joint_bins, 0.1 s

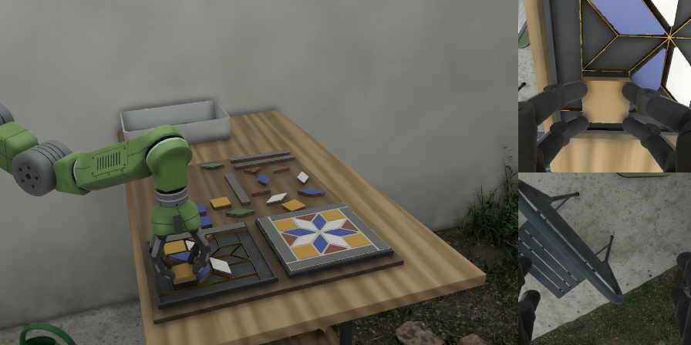R joints 11 -29 89 58 109 161 8, 446 -268 137, 0 0 -100, 0 100 0, 126, tips 18 -74 147, 18 74 147, -18 74 147, -18 -74 147. L joints -1 21 31 57 125 141 -16, 597 192 63, 0 0 -100, 79 62 0, 30, tips 18 23 145, 18 -23 146, -18 -23 146, -18 26 146. Torso joints 746. Base. Camera 1052 -509 630, -33 85 -41, 94 35 -5

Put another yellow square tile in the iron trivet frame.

128 128 128 128 128 128 128 255 128 128 128 128 128 128 128 128 128 128 128 128 128 127 125 131 132 123 130 32 128 128 128 128 128 128 128 128 128 128 128 128 128 128 128 128
